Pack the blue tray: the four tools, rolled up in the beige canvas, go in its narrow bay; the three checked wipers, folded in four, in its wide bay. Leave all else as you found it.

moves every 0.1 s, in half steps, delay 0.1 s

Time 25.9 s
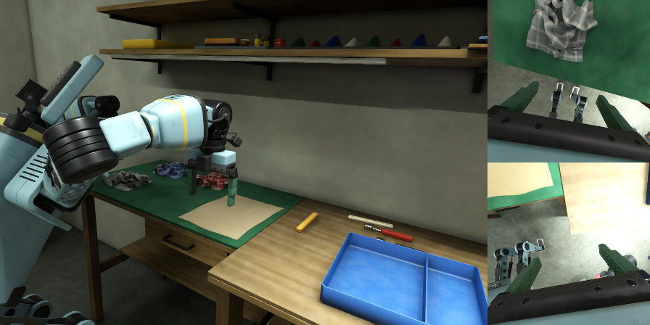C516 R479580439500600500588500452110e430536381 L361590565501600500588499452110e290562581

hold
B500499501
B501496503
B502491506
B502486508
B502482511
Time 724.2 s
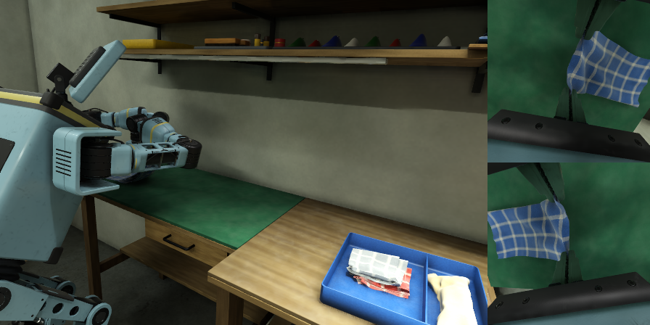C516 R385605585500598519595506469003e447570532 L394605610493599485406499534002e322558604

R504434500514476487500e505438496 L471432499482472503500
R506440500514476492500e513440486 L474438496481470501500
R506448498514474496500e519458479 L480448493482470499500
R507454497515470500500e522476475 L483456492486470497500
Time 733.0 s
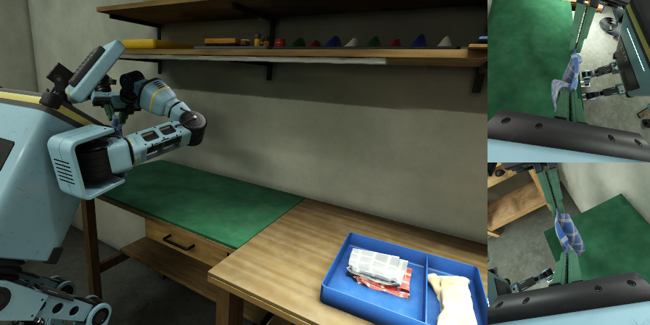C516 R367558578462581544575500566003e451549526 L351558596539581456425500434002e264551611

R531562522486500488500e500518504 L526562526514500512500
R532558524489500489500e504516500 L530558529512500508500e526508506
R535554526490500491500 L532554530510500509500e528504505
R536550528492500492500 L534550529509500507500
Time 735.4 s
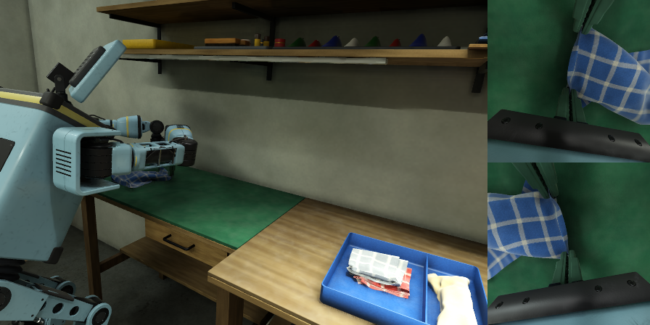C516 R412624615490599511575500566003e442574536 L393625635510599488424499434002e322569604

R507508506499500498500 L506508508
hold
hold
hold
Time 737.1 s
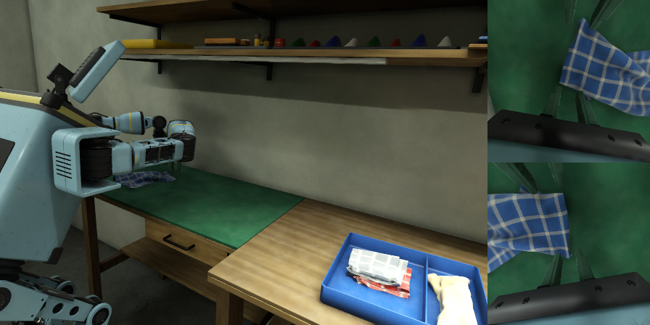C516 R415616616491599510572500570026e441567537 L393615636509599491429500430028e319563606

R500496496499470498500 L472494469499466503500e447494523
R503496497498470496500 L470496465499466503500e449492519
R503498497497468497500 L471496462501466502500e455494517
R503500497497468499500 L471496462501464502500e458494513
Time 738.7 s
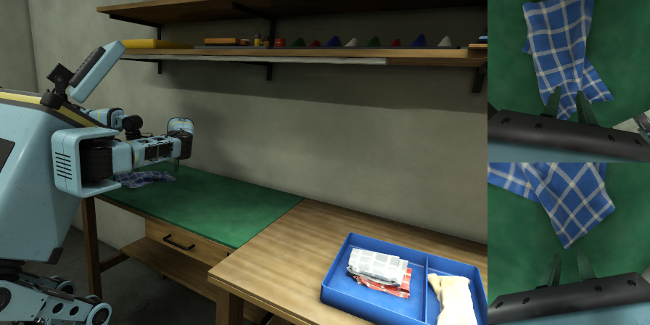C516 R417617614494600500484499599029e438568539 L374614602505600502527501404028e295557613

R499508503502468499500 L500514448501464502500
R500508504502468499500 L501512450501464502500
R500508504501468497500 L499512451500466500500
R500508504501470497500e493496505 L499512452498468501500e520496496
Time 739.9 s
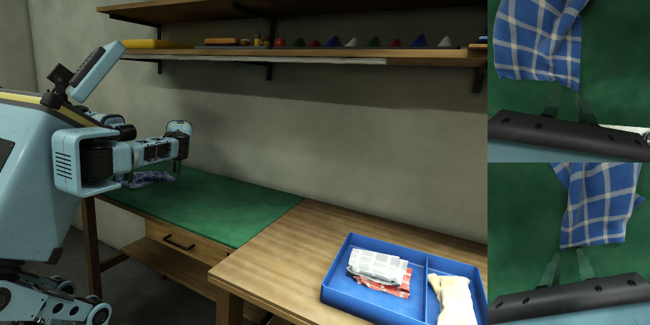C516 R416621617496600500435497576029e435569541 L373621577500600504576503435028e306558610

hold
L500500500
R499502498500502500503
R496512495500512500500 L504508500500502500500
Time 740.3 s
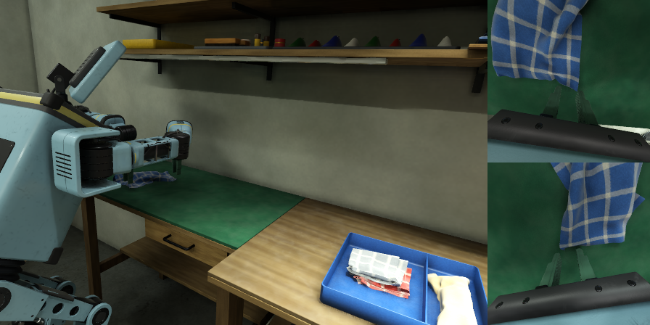C516 R416621617496600500435497576031e435569541 L373621577500600504577503436028e306558610

R492520492500522500500 L508518499500504500500
R492524492499522498500 L508526499
R493526494498516501500 L506526500500502500500
R497524497498508501500 L504524498
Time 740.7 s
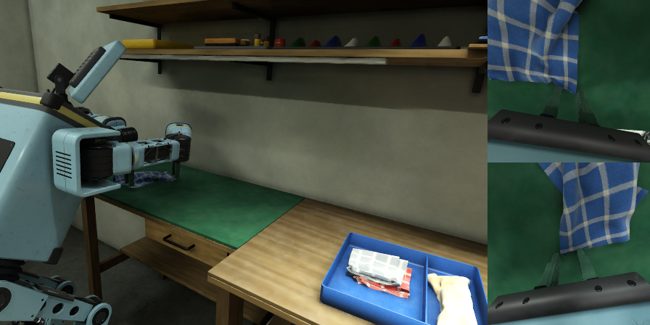C516 R415625615496600500446498584032e436572540 L375625577500600504575503434028e308561610

R500520500 L502520499
R500512500
hold
R500500500 L500500500
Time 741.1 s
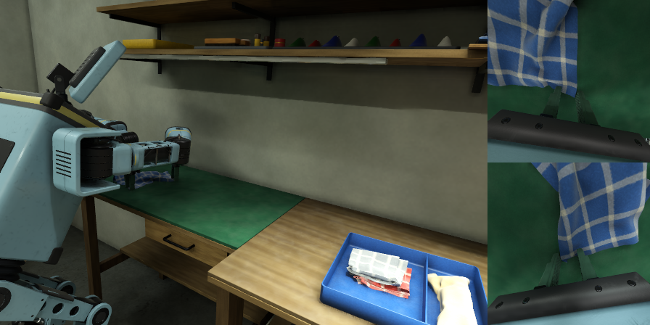C516 R415629615496600500448498585032e436573540 L375628577500600504575503434028e308562610

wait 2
R500504500 L500504500
R500506500 L500506500
R500508500 L500506500
R500508500 L500506500
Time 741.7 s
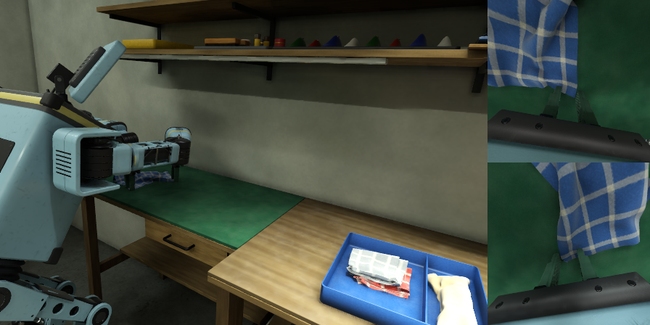C516 R415629615496600500448498585032e436574540 L375629577500600504575503434028e308563610

L501506502
hold
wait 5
R498508501500500500496 L499506503500500500497
R497508503 L497506503
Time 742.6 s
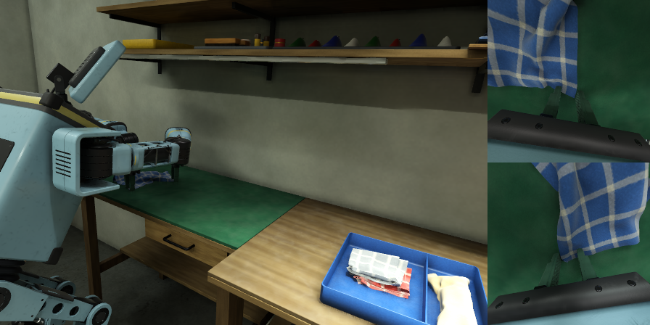C516 R415629615496600501448497585030e436574540 L375629577500600504575503434027e308563610

R497508503501500502493 L495506504500500500495
R497508503 L495506504501500502500
R497508503501500502496 L495506504501500502496
R496508506 L496506506501500502500
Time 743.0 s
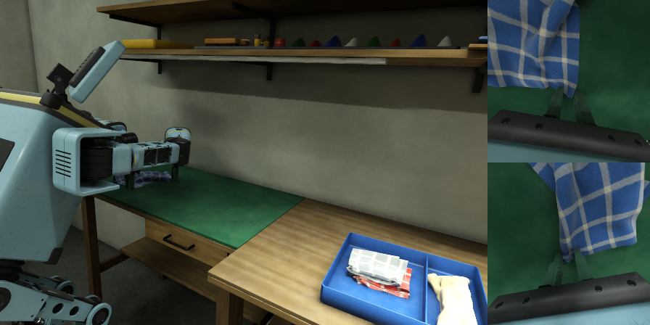C516 R414629616495600502448496585019e436574540 L375629577500600505575503434018e307563610

R496508506501500502495 L496506506501500502496
R496510506 L494506507
R497510503501500502500 L495506504
hold
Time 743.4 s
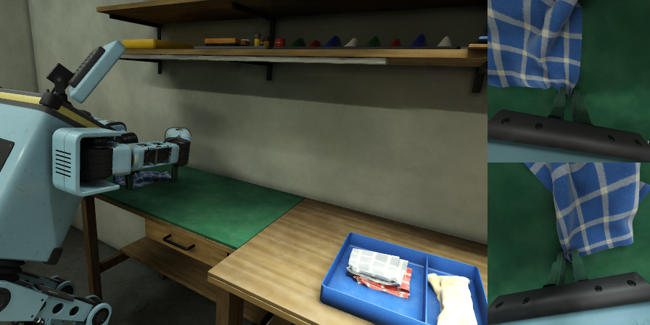C516 R414629617494600503448494585013e436574540 L374629578499600505575504434013e307563610

L495506504501500502500
R497510503500500500500
L497506503
R497508503500500500496 L497506503501500502495
R498508505501500502500 L495508504
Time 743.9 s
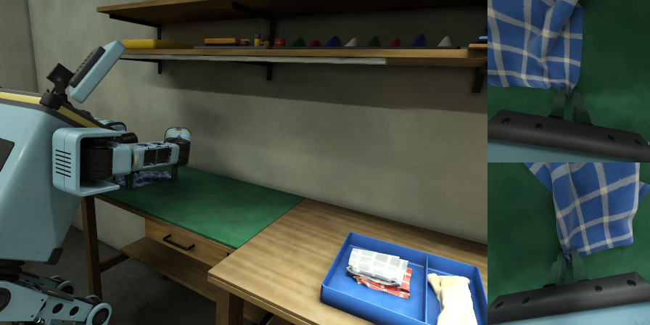C516 R413629617494600504448494585009e436574540 L374629578499600506575504434011e307563610

R499508503501500502497 L495506504501500502496
hold
L499506503500500500497
hold
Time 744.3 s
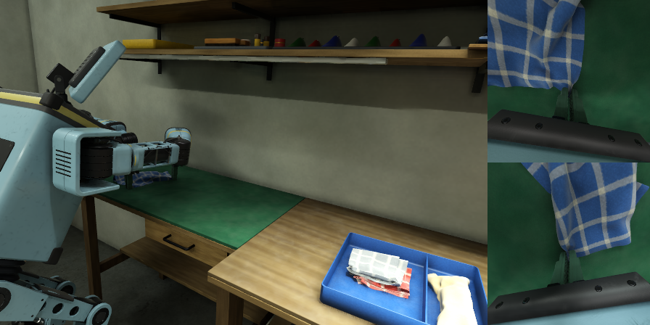C516 R413629617494600504448493585005e436574540 L374629578499600506575505434002e307562610

L499508503
hold
L499506503
hold
hold
hold
hold
hold
hold
hold
L499508503
hold
L499506503
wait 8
L499508503
hold
L499506503
hold
hold
hold
hold
hold
hold
hold
L499508503
hold
L499506503
hold
hold
hold
hold
hold
hold
L499508503
hold
L499506503
hold
hold
hold
hold
hold
hold
L499508503
hold
L499506503
hold
hold
R499496503 L499494503
R498484501 L499482503
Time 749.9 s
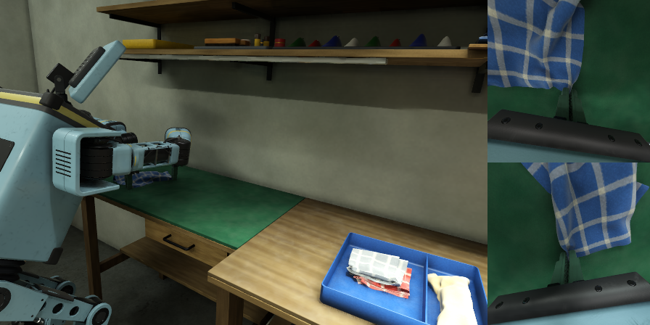C516 R413629617494600504448493585003e436574540 L374629578499600506575505434002e307562610

R498472501500500500495 L499472503
R500466500 L499468498
R500470500 L502472499
R500478500 L500480500
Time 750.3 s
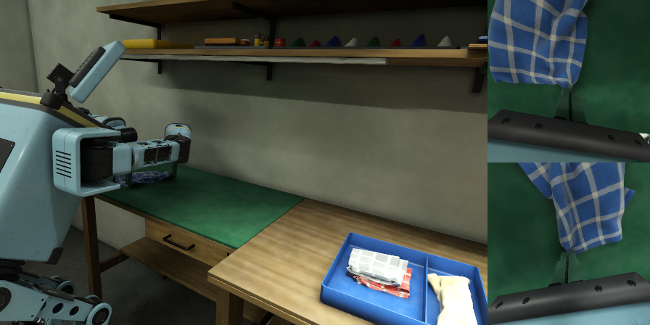C516 R413622617494600504448493585002e436571540 L373622578499600506575505434002e306559610

R500490500 L500490500
L500496500
hold
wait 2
R499484498496500502500 L494484502501504497500
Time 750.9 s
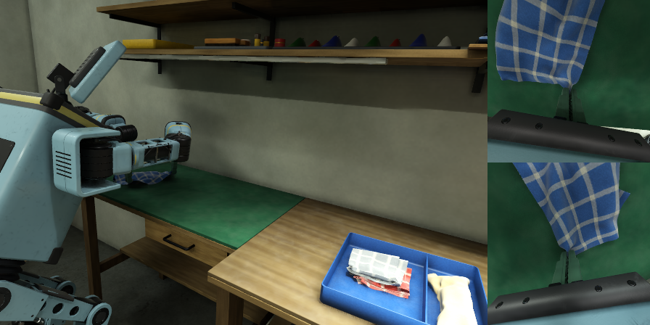C516 R413621617494600504448493585002e436570540 L373621578499600506575505434002e306558610

R496466495494498502500 L488466507502510495500
R493446494493498505500 L479448511503516492500e461466506
R494434492490498507500 L472436512502520490500
R493426488488496507500 L471428512504522490500
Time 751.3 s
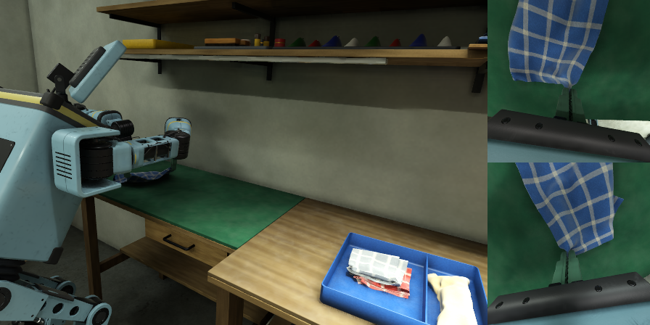C516 R412612616491600500448495585002e433564542 L370612580504600508569503427002e298552611

R491426484488498507500 L469426515504524490500
R490428482491504508500 L468426518504526490500
R489432479492510508500 L467432520504526490500
R488436477495518509500e512470493 L465438521502528490500
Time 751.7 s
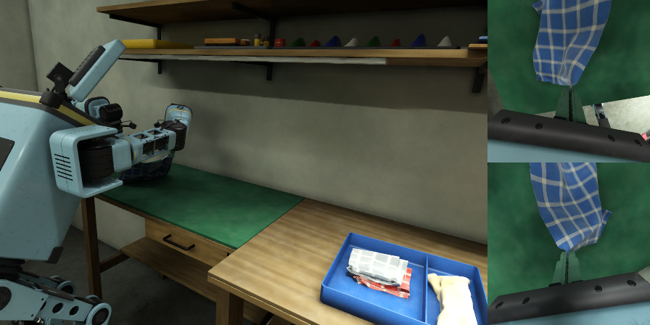C516 R410596613485599492449499586002e432557542 L363596584515598509554500416002e284547612

R485440474496526510500e523474484 L466442523502530490500
R486444471496530510500e530480479 L464444524502530490500
R485446469498532510500 L464446524503530492500
R482444468498532510500 L463446526503532492500
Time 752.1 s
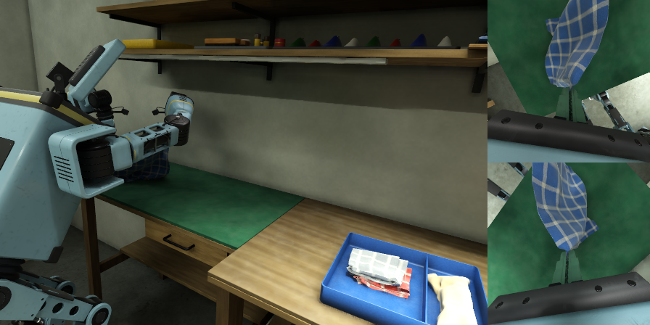C516 R407583607477597493467499594002e438553538 L355583589524597507533499406002e270546611

R482444468496530510500e530468472 L463444526503532492500e442494486
R480450467496530510500e530468468 L463448526501530491500
R477452466498532510500 L466452527501530491500
R475458467498532510500 L469458528501532493500
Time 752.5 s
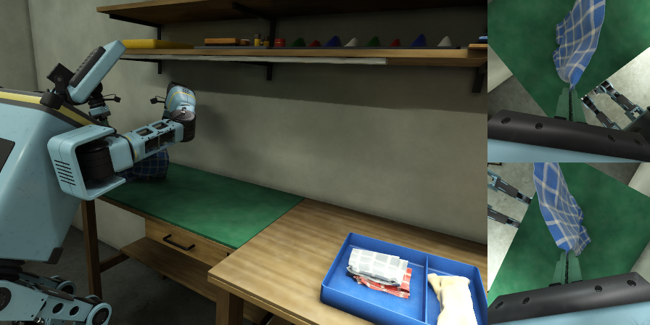C516 R403571599469595498490499600002e444547532 L347571594532595502510499400002e258546608

R475464467499532509500 L472464527501532493500
R472468469500532506500 L477470527500532494500
R469470468500530506500 L477474527498532496500
R466472466500530506500 L477476527498532496500
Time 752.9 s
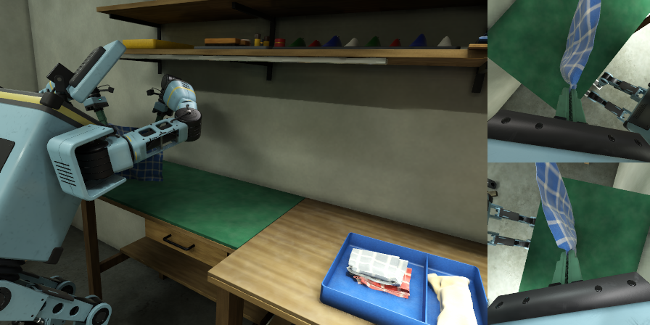C516 R397563592464593506515499599002e450545526 L341563601536593494485499401002e253549607

R467476468500530506500e519482473 L479476526500530496500
R470480471500528506500 L482478525500526496500
R474482474500526504500 L483482522498524496500
R478484479502520504500 L486486519498522496500
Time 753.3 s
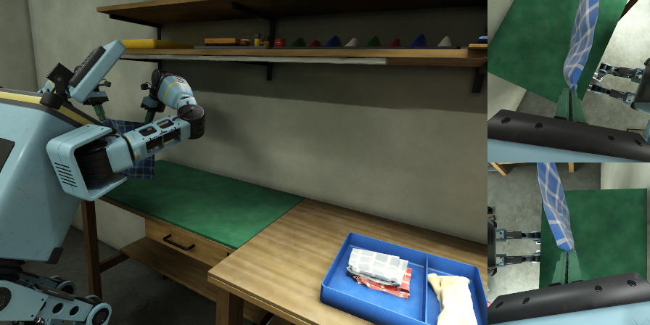C516 R390558585463592515536500593002e453541521 L336558606537592485464499407002e252550607

R481486482502516504500 L487488514498518496500
R485490485501514502500 L491492510499512498500
R489492489501510502500 L493494509500508500500
R496496495
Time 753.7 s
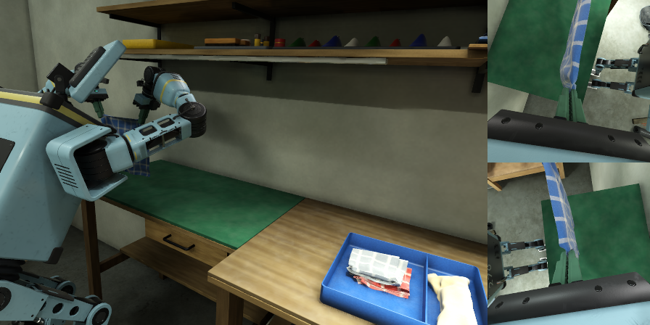C516 R386555581463591520548499588002e454540519 L334555609537591480453499412002e252550607

L500498500500502500500
L500500500
hold
hold
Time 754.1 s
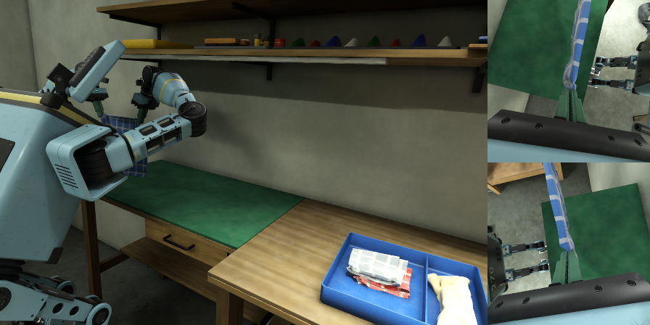C516 R386555581463590521548500588002e454540519 L333555610537591479451500413002e252550607

hold
hold
hold
hold
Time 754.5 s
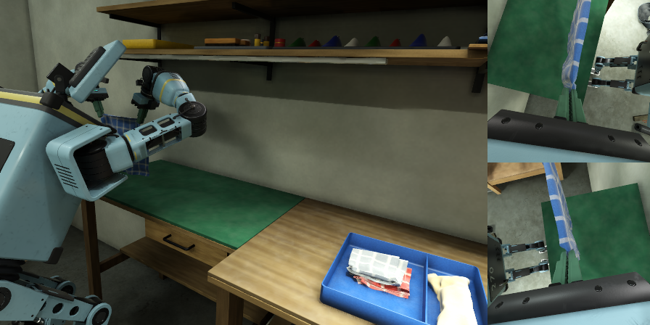C516 R386555581463590521548500588002e454540519 L333555610537591479451499413002e252550607

hold
hold
hold
hold
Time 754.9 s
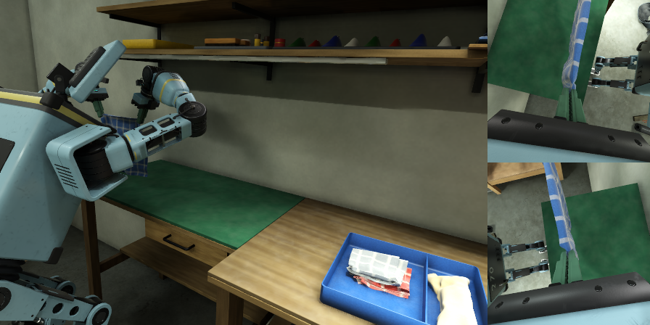C516 R386555581463590521548500588002e454540519 L333555610537591479451499413002e252550607

R502500499 L498500501
R505500496 L494500502
R507500495 L493500503
R507500497 L493500503
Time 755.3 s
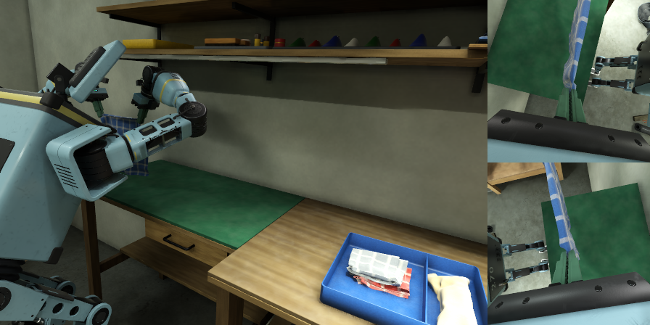C516 R386555580463590521548500588002e455540518 L333555610537591479451500413002e252551607

R498500501 L502500499
hold
hold
hold
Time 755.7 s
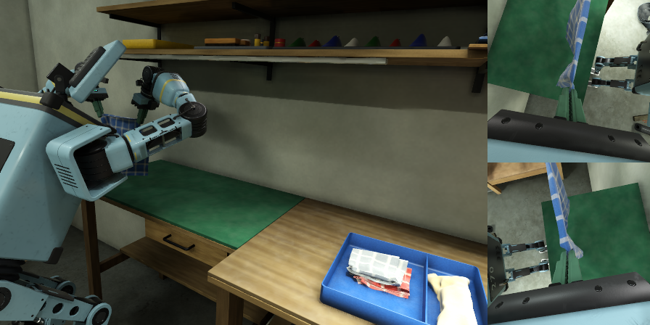C516 R386555580463590521548500588002e454540519 L333555610537591479451499413002e252551607

hold
hold
hold
hold
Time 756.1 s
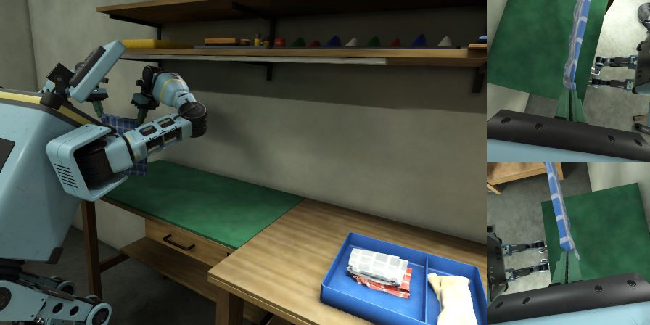C516 R386555580463590521548500588002e454540519 L333555610537591479451500413002e252551607

hold
hold
hold
hold
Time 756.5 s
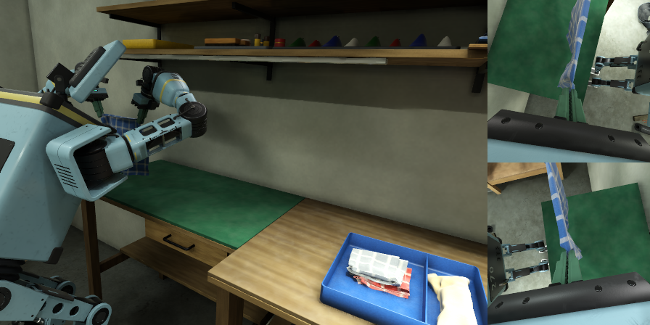C516 R386555580463590521548500588002e454540519 L333555610537591479451499413002e252551607

hold
hold
hold
hold
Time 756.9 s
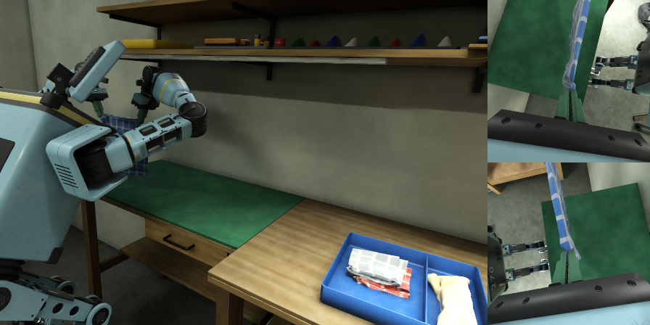C516 R386555580463590521548500588002e454540519 L333555610537591479451499413002e252551607

hold
hold
hold
hold
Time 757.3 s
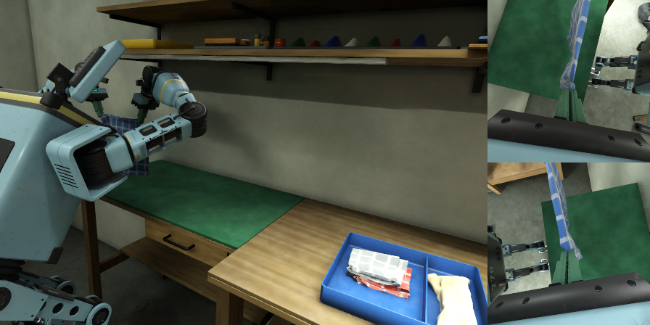C516 R386555580463590521548500588002e454540519 L333555610537591479451499413002e252551607

hold
hold
hold
hold
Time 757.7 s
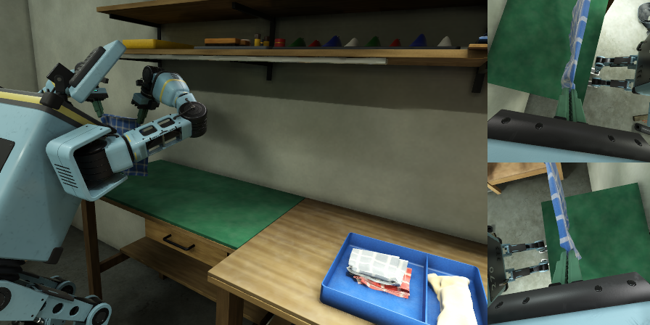C516 R386555580463590521548500588002e454540519 L333555610537591479451499413002e252551607

hold
hold
hold
hold
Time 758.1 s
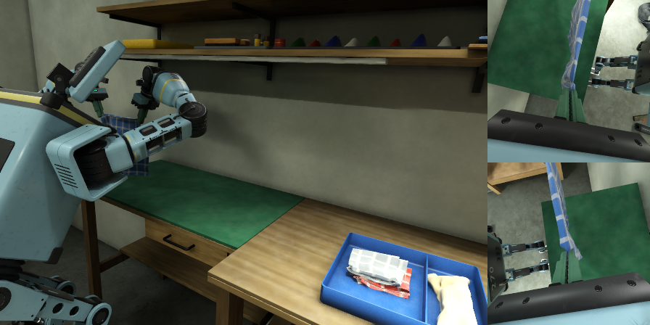C516 R386555580463590521548500588002e454540519 L333555610537591479451499413002e252551607

hold
hold
hold
hold
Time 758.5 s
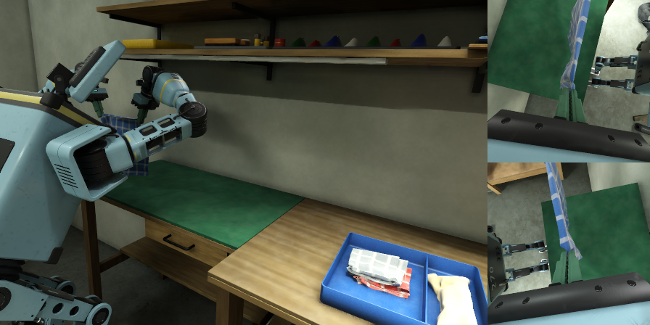C516 R386555580463590521548500588002e454540519 L333555610537591479451499413002e252551607

hold
hold
hold
hold
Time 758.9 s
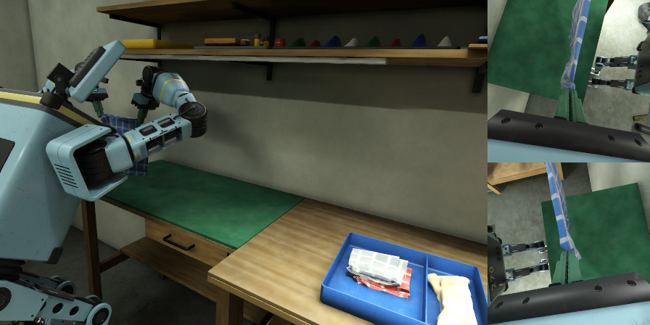C516 R386555580463590521548500588002e454540519 L333555610537591479451499413002e252551607

hold
hold
hold
hold
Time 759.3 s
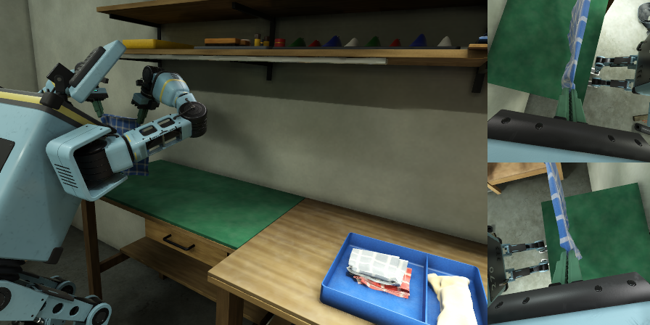C516 R386555580463590521548500588002e454540519 L333555610537591479451499413002e252551607

R495506487 L492508486
R486518473 L484518472502500499500
R485534474499502498500 L485534474
R492546486 L491548484
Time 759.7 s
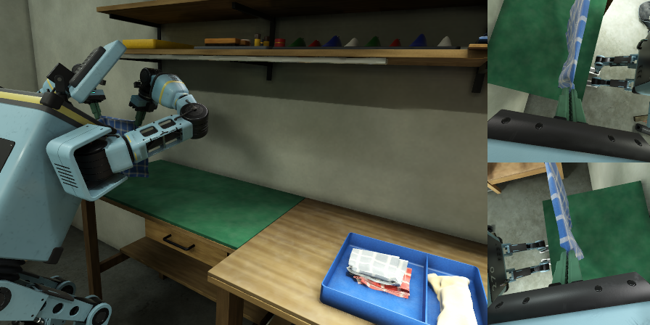C516 R384559576463591521549499587002e456542517 L331559605537591480451501413002e248553605

R505554507 L503554507
R515556526497500499500 L514554527
R522552536e499520509 L520550537502500504500
R523546540498500496500 L522546541
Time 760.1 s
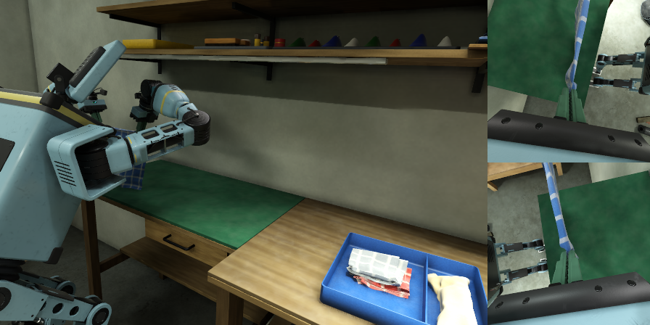C516 R386571580464591520549501587002e457548518 L333571610536591480451500413002e247558606

R527544543498500496500 L524544542503500503500
R524546542498500496500 L522544543503500503500
R524544542498500496500 L523544545502498504500e522510510
R525544544498502494500e490516517 L523544545502498506500e524506510
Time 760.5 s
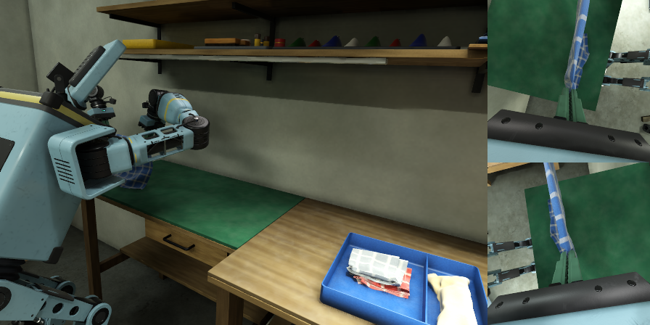C516 R392581590466592518548501587002e456553522 L338581619534592481452500413002e252561608

R525542544 L525542544504500505500
R526538546500500496500 L525540544
R528544545498500496500 L524542546503500503500
R527536547498500496500 L525536550503500503500
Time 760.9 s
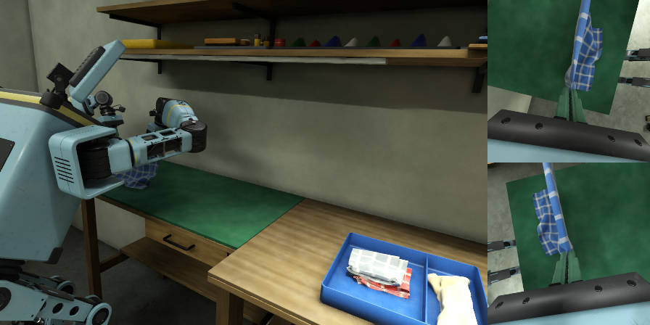C516 R397590600469594517549501587002e453557526 L344590629531594483451500413002e259564611

R527534549498500494500 L527534549504500505500
R528530551498500494500 L528532551504500505500
R530526550500502494500 L529528553504500505500
R531526552500502494500e467500529 L529526553504500505500e551498507
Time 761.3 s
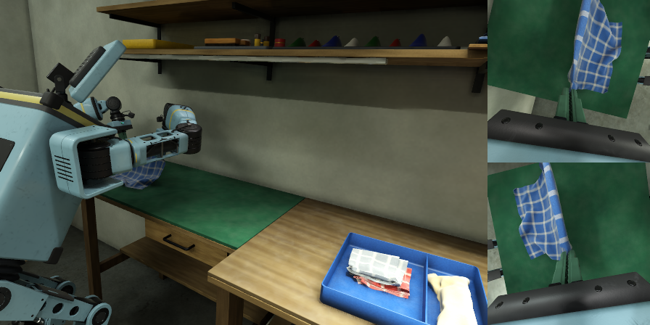C516 R403597611472595515549501587002e447559532 L350597641527595485451500413002e270565613

R531524552498500494500e459498532 L531522552504500505500e554494505
R528520551498500494500e454500535 L528520551504498505500e555496503
R526518546 L526518546e554494503
R523514540500500496500 L521516539503500503500e548494501
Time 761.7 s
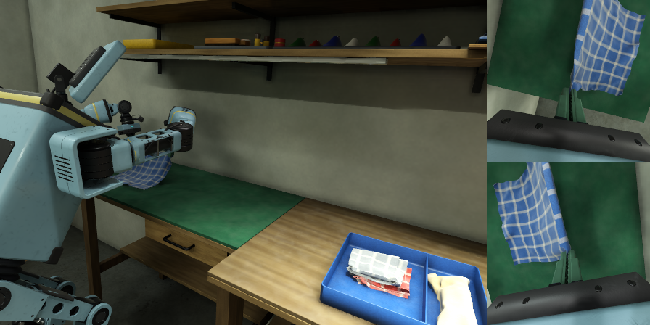C516 R410602622475596513549501587002e436560540 L356602652524596486452500413002e282564614

R517512530500500496500 L517512530e539498499
R511508521498502496500 L511508521e528500499
R507504510 L505504513
R502500504 L502500504501500502500
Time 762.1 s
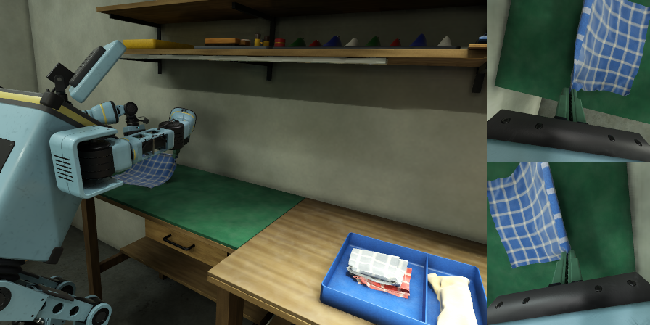C516 R412604627477597512549501587002e429560544 L359604657523596487451500413002e289564614

hold
hold
hold
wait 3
R491500484 L491500484
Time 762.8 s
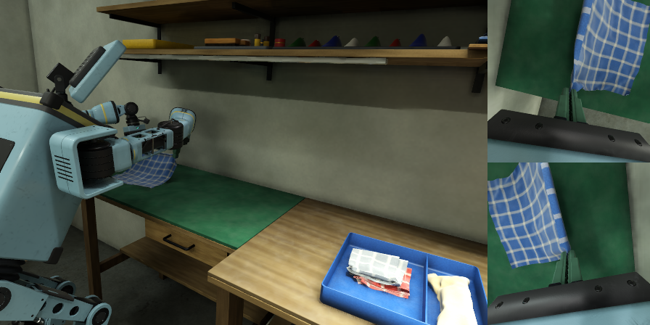C516 R412604628478597512549500587002e429560544 L359604657522597488451500413002e289564614

R482500467 L482500468
R477500455 L478500457
R473500453501498502500 L475498452
R473500451 L474500448
